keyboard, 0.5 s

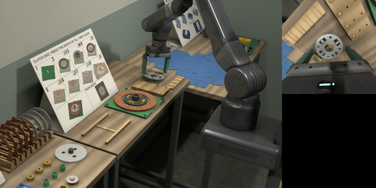R 130 901 2033, -6 99 -12, -87 -12 -48, 110. Base. Camera 939, 3 45 89, 100 -7 0

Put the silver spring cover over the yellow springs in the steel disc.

> a2 f13 s2 k1
